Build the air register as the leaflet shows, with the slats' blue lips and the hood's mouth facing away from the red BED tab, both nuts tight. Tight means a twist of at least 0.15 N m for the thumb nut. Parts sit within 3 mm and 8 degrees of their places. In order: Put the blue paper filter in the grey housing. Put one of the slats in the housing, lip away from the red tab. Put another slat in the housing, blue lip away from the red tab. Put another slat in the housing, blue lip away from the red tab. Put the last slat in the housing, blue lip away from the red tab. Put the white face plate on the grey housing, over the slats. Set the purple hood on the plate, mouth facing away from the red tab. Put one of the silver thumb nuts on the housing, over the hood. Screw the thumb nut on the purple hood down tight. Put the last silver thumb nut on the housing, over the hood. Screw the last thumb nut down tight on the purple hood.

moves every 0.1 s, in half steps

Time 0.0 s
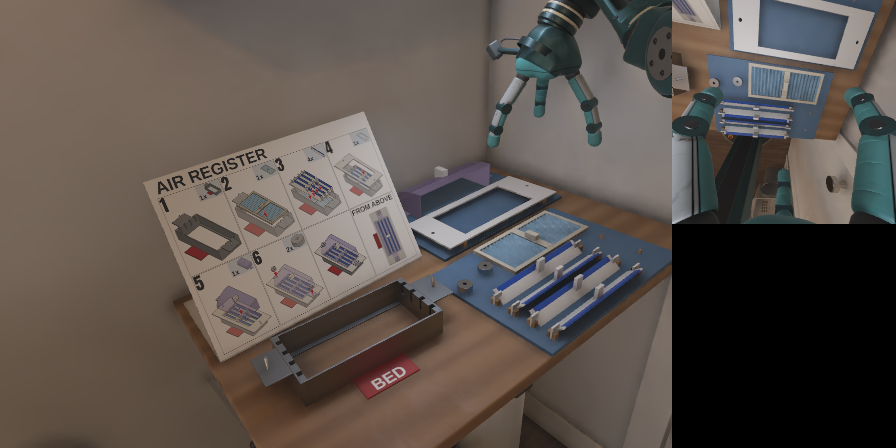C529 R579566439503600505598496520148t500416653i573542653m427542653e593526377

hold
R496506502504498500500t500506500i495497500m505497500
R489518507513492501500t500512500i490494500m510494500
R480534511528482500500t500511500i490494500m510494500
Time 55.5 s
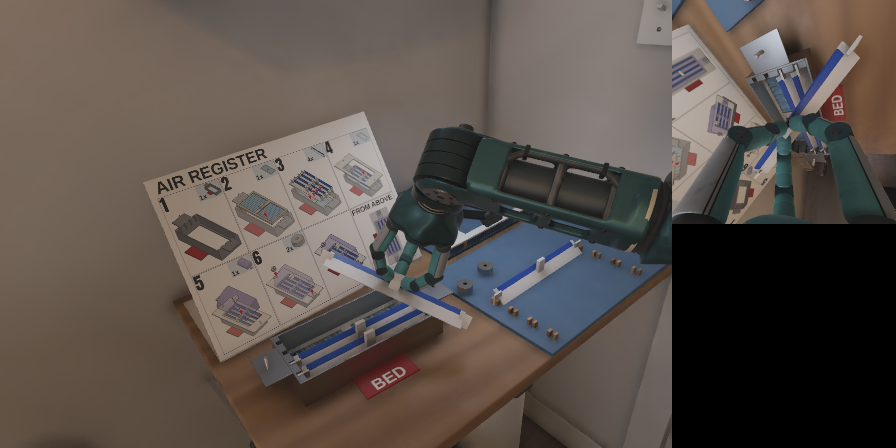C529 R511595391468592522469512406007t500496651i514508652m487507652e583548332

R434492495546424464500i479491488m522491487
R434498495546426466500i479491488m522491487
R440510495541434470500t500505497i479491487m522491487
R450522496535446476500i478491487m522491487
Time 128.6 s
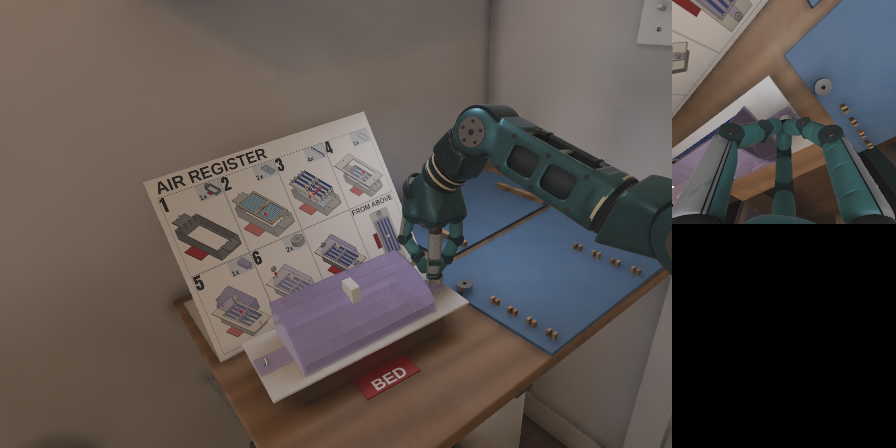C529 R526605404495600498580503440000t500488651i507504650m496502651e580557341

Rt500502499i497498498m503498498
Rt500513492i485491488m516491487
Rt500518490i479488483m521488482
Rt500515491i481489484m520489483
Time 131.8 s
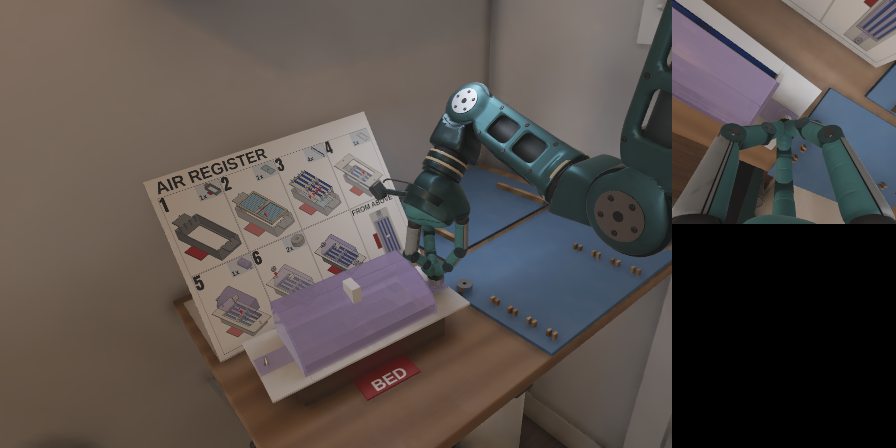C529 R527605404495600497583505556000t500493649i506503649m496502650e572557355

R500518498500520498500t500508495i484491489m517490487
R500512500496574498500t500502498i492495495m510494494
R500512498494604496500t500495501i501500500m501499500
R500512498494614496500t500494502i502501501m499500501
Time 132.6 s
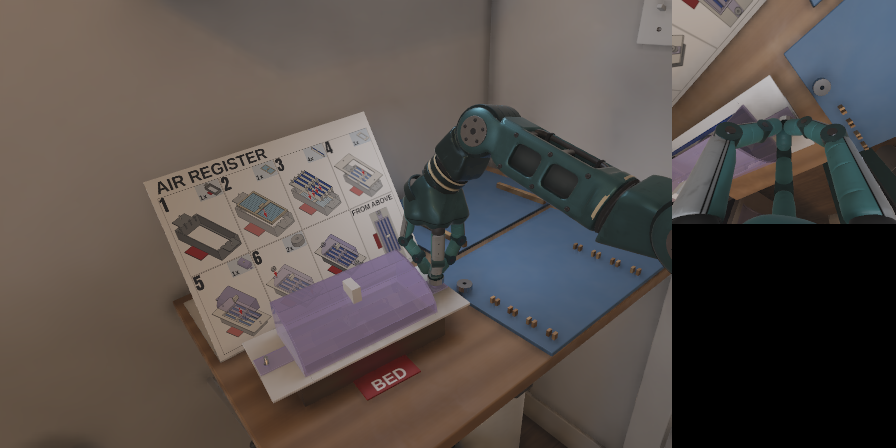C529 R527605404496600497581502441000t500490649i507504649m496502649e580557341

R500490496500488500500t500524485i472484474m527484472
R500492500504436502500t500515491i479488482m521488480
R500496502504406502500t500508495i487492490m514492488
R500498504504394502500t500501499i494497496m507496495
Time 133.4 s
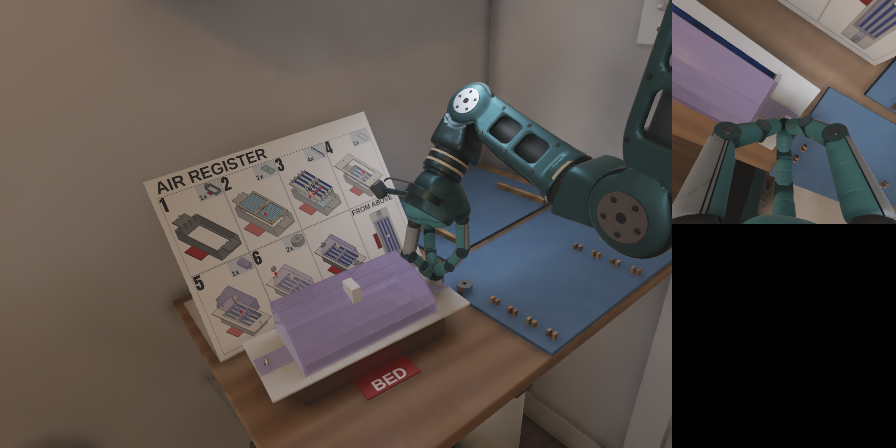C529 R527605404495600498583506555004t500488649i509505650m494504650e572557355

R500520498498508498500t500518490i477487482m523487481
R498514498496564496500t500522486i471483474m529483473
R498510500496600496500t500514491i478487482m523487481
R498508500496612494500t500507495i486492489m516491488
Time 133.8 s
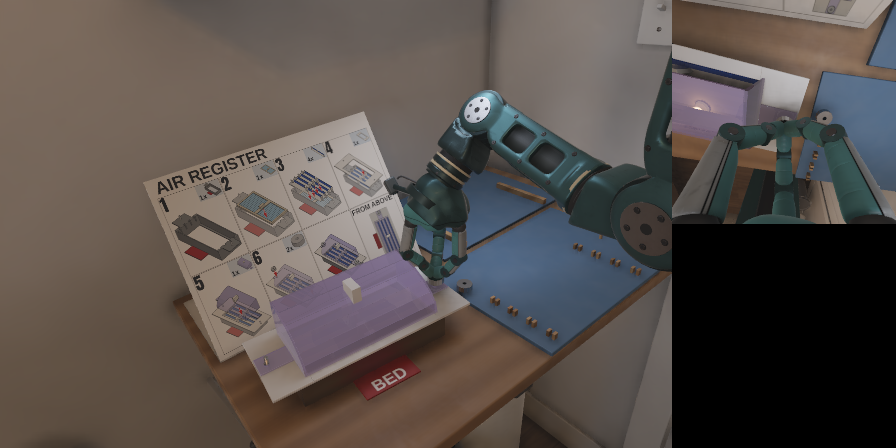C529 R527606404495600497599505509000t500493647i506504648m496503648e575557350

R498508498494614494500t500501499i493496496m508495495
R498508498494612496500t500495502i501501501m500500501
R498504496496594498500i500500501m501499501
R500494496500552500500t500508496i486492491m515491490
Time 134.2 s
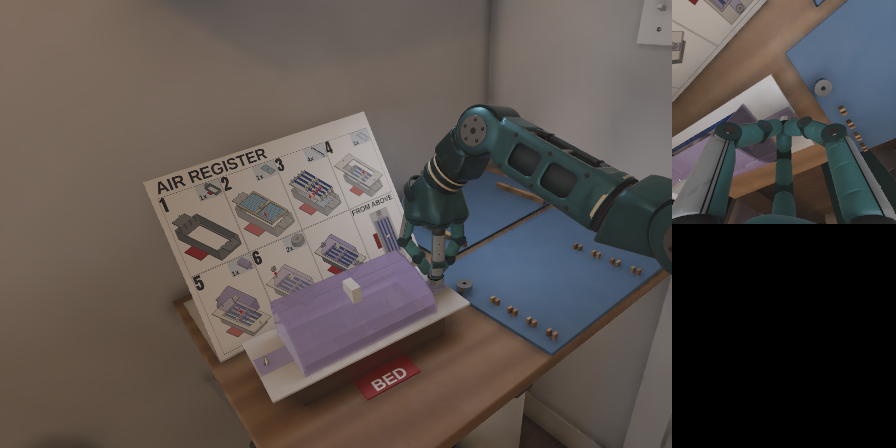C529 R527606404495600497581502442001t500488649i508504649m495503649e580557341

R500488498502502500500t500520488i474485479m527485478
R498490500504446500500t500522486i470483475m530483473
R500496502504408502500t500520487
R500500502504394504500m530482473
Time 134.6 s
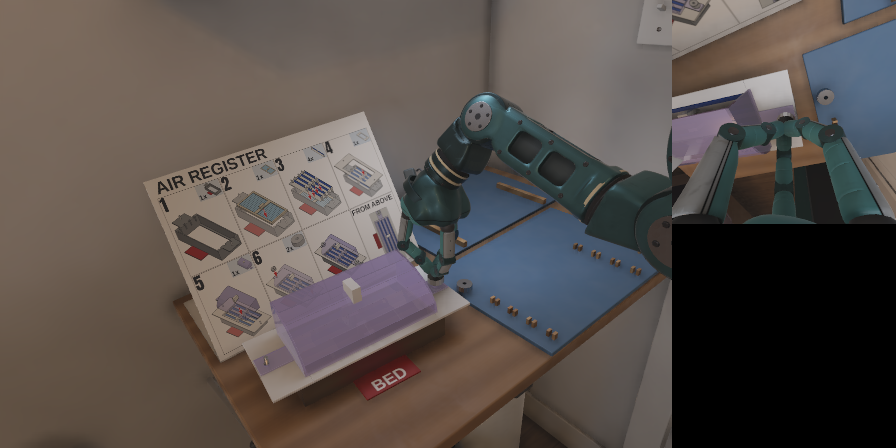C529 R527604403496600497598503483000t500493648i506503648m496503649e578557344

R500500502506392504500i471483475m531482473
R500498502504426502500
Rt500513491i478487482m524486480
R500500500t500507496i485491489m517490487
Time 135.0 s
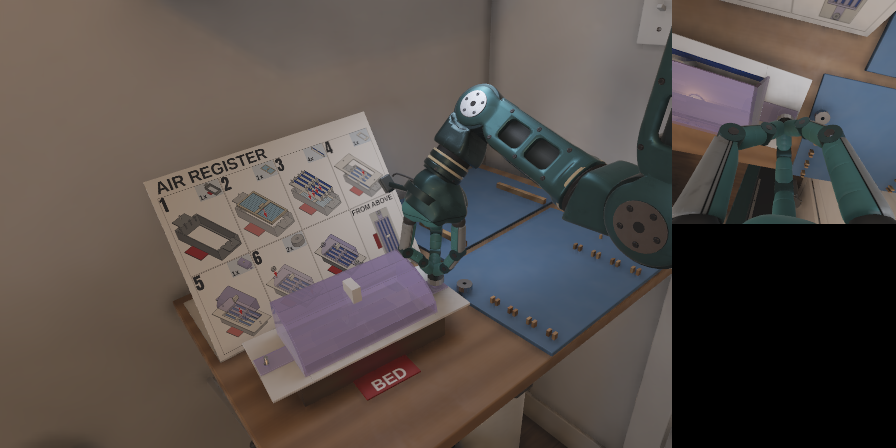C529 R527604404496600498596505526000t500493648i506503649m496503650e574557351

R500500498500500500500t500501499i492495495m510494494
Rt500495502i501500500m501499499
Rt500494502i502501501m499500500
R500500502
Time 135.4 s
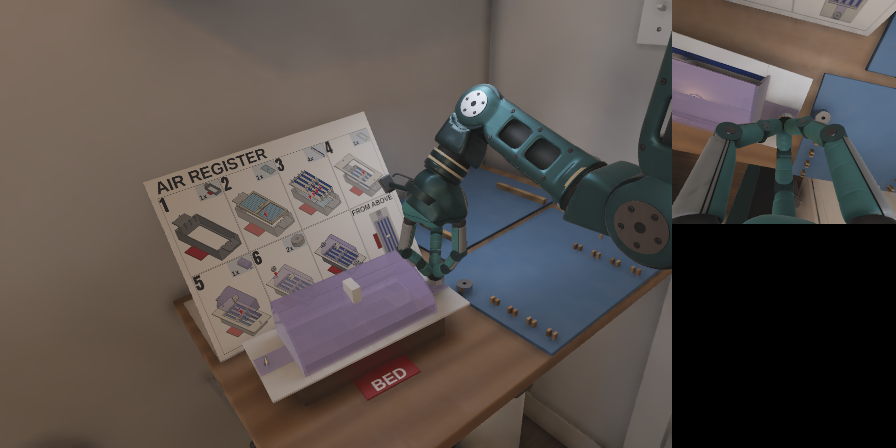C529 R527604403496600498596505526002t500488650i508505650m494503651e574557350

Rt500498501
Rt500500501
Rt500509496i488493492m512493491
Rt500519489i477486480m524486479
Rt500524484i471483472m529483471
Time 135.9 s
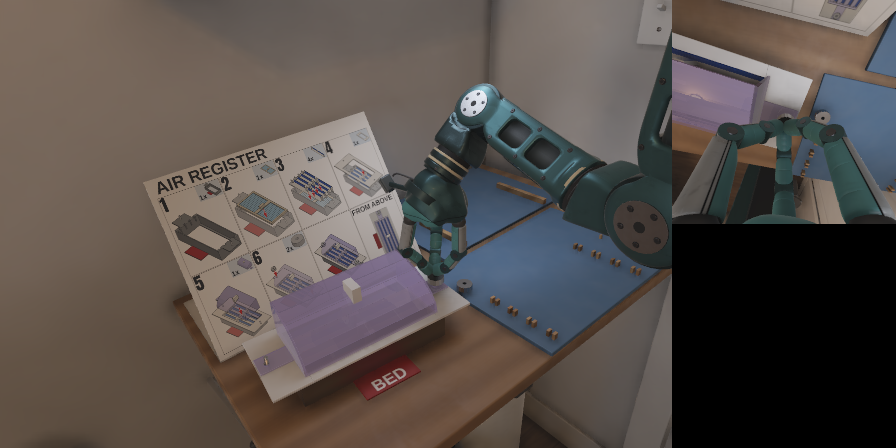C529 R527604403496600498596505526000t500492648i507504649m495503649e574557351

Rt500516490i478487480m523486479
Rt500509495i485491489m516490487
Rt500502498i493496495m509495494
Rt500496501i501500500m501499499
Rt500494502i504502502m498501501
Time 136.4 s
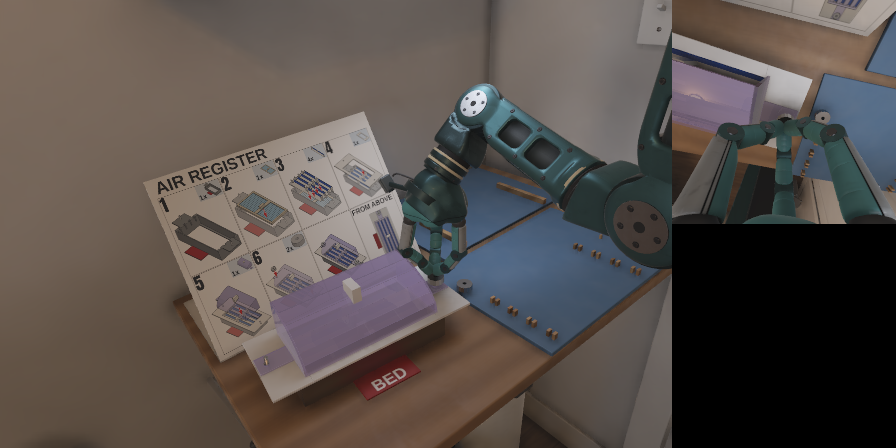C529 R527604403496600498596505526000t500491648i507504648m495503649e574557351

hold
Rt500498502
R502500498t500510496i486492491m514492491
R504500496t500521488i473485479m526485478
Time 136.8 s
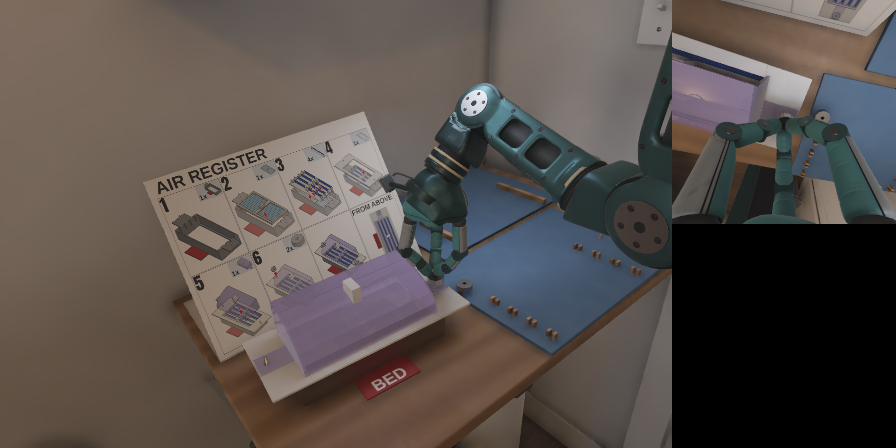C529 R527604403496600498596505526004t500487650i510506650m494504650e574557350

R504502496502478502500t500524484i471483473m529483472
R502502498504442502500t500515490i479488482m522487481
R500506502502442502500t500508495i486492490m515491489
R500516502500472500500t500501498i494497496m508496495
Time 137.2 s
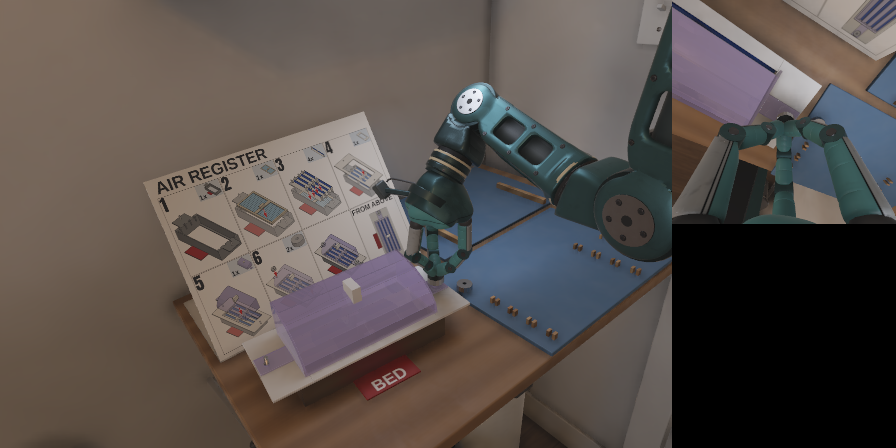C529 R528605403495600498585505553000t500492648i506504648m496503649e573557354

R500518500498522498500t500495502i502501502m499500501
R500510498496574498500t500494502i503502502m498501502
R502510498494604498500t500506497i489494493m512493493
R500510498494612496500t500517489i476486481m524486480
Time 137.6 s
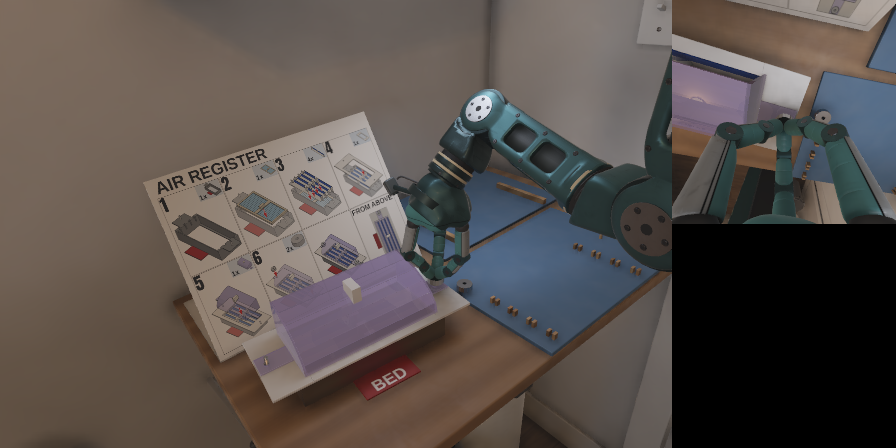C529 R528606403495600498597506524000t500489649i508505649m495503649e576557348

R498510498494610496500t500522485i471483474m529483473
R500510498494608498500t500521487i471483476
R500508498496586500500m529483475
R498508496498544500500i471483476
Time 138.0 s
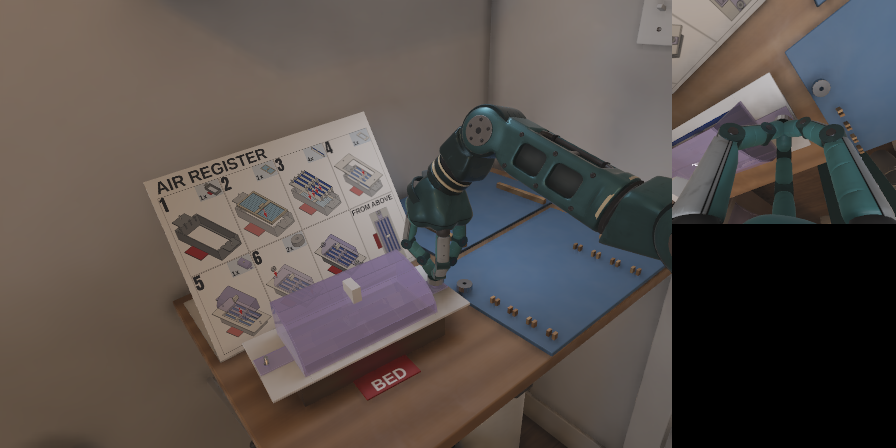C529 R528606403495600497586503448000t500493648i506504648m496502648e581557340

R498508496500514500500m530483474
Ri470483475m530482474
Rt500520487
hold
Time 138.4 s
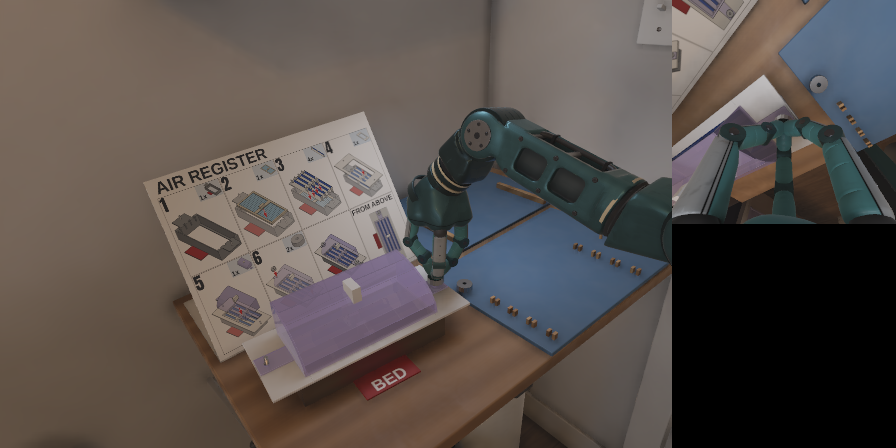C529 R528606403495600499579503439000t500493648i506503649m496502649e581557339

Rm531482473
Rt500521486
Ri469482474
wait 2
Rt500520486i470483473m531482472
Rt500515490i476486480m525485479
Rt500509494i483490488m519489487
Rt500502498i490494494m511494493
Rt500496501i499499499m502499499
Rt500495501i501501500m500500501
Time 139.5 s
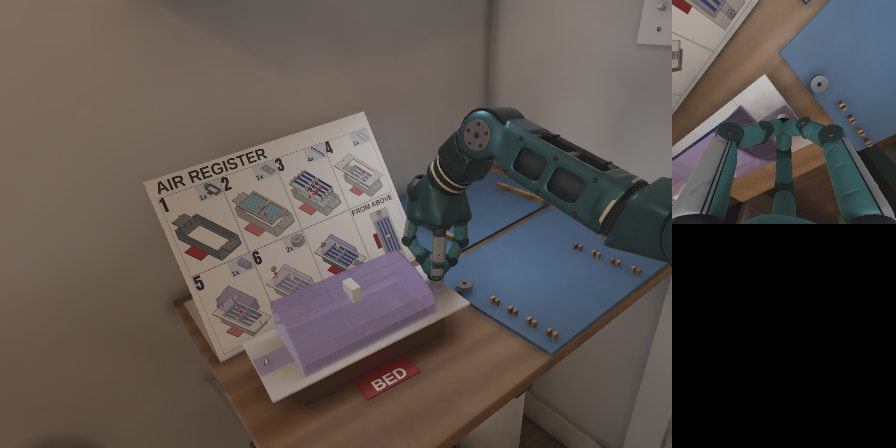C529 R527605403495600499579503439000t500489649i507504649m496503650e581557339

Rt500496501
R500510498t500508496i488493493m512493492
R500502500t500519489i475486481m524486480
R500494500498498500500t500524485i470483474m529483473
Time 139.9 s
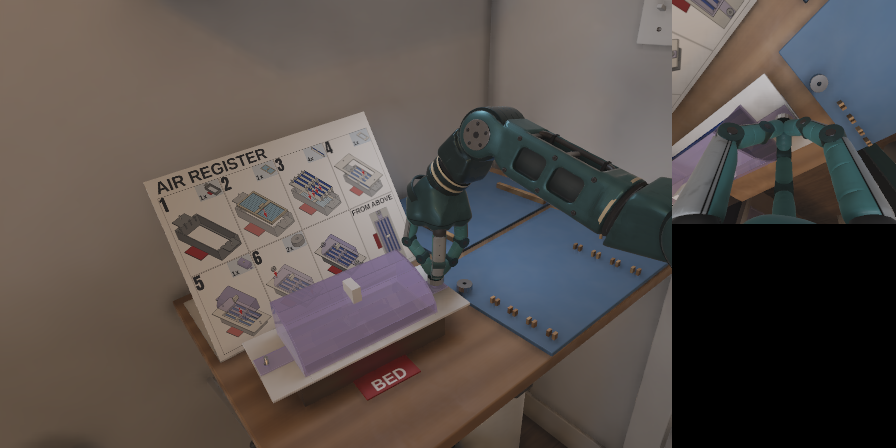C529 R528605403495600498579502439000t500492648i506504649m496502649e581557340

R498492500500462500500i470483474m530483472
R500494500504420502500t500520487i470483474m531482472
R500498500504398502500
R500498502506390502500t500520487
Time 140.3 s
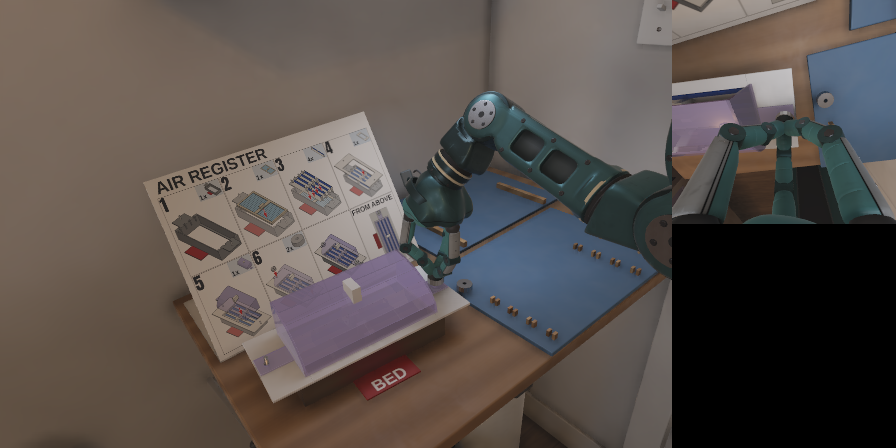C529 R528604403496600498600504494000t500493648i506503649m496502650e578557344

R500500504506388504500i470483474
R500502504504390504500t500518488i471483475m530483473
R498504502502428502500t500513492i478487483m524486481
Rt500507496i485491489m516490488
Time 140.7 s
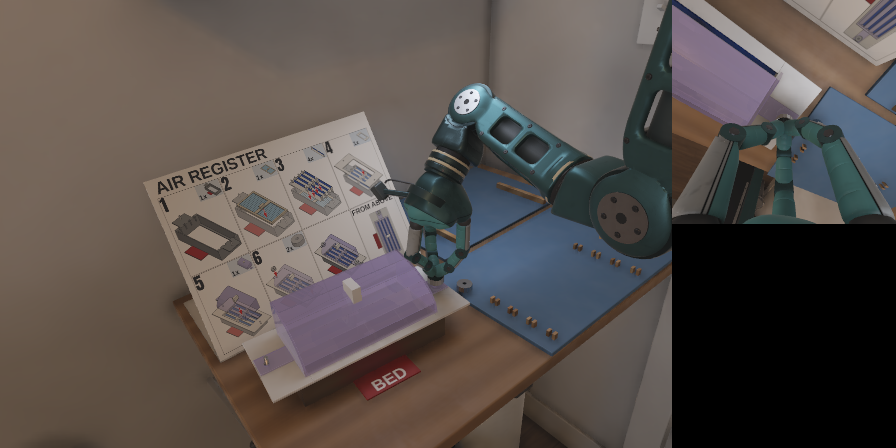C529 R527605403495600498584505555000t500492649i506503650m496503650e573557355

Rt500500499i493496495m509495494
R500500498500500500500t500494502i501501500m501500500
R500500500
Rm500500499
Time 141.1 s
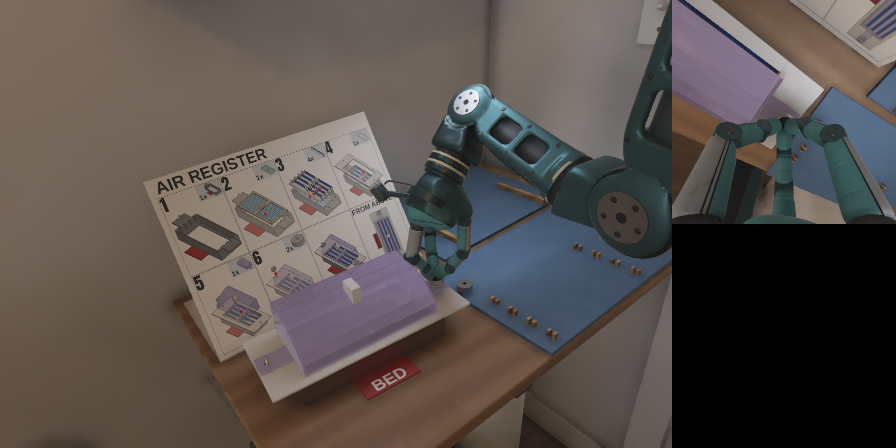C529 R527605403495600498583505555003t500487650i509505651m495503651e572557355

Rt500499500
Rt500500501
Rt500501500
Rt500511495i487492491m514492491
Rt500521488i475486480m525485479
